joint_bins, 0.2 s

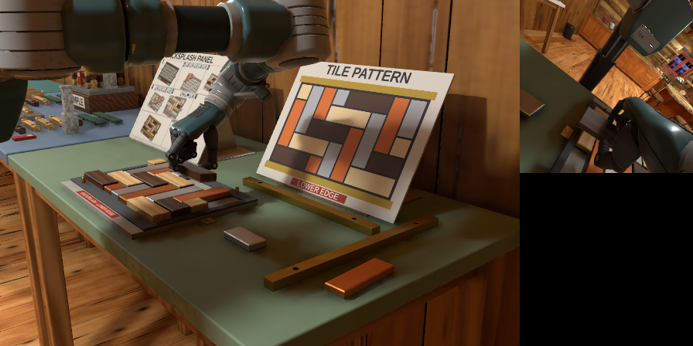R joints 90 38 -107 88 134 -90 -115, 426 -109 932, -15 6 -99, -91 39 16, 19, tips 17 23 107, 17 69 108, 6 44 63, -10 42 56, -22 42 51. Torso joints 714. Base. Camera -379 -698 1232, 84 46 -29, 47 -88 -2

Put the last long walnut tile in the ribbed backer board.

123 100 131 81 137 114 117 10 128 128 128 128 128 128 128 128 128 128 128 128 128 128 128 129 128 128 128
